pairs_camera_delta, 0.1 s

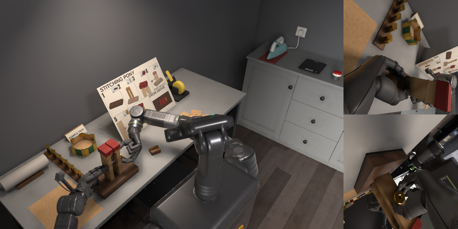R -220 178 1226, -64 47 -61, 66 74 -13, 29, tips 13 25 124, 24 68 125, 6 69 125, -10 40 59, -22 39 53. L -284 225 1164, 64 -47 61, 58 -22 -78, 29, tips 16 -24 124, 24 -67 126, 6 -69 126, -9 -40 59, -21 -40 53. Base. Camera 1000, 0 -79 -61

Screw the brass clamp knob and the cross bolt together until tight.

R: position x=+1 y=+1 z=+0 rotation rx=+18.8 ry=-13.6 rz=+17.7 grip=+5 thumb thumb_x=+0 thumb_y=-3 thumb_z=+0 index index_x=+0 index_y=+3 index_z=+0 middle middle_x=+0 middle_y=+3 middle_z=+0 ring ring_x=+0 ring_y=+0 ring_z=+0 little little_x=+0 little_y=+0 little_z=-1 | L: position x=-1 y=+0 z=+1 rotation rx=-18.6 ry=+13.6 rz=-17.4 grip=+5 thumb thumb_x=+0 thumb_y=+3 thumb_z=+0 index index_x=+0 index_y=-4 index_z=+0 middle middle_x=+0 middle_y=-3 middle_z=+0 ring ring_x=+0 ring_y=+0 ring_z=+0 little little_x=+1 little_y=+0 little_z=-1 | base forward=+0 left=+0 turn_left=+0.0
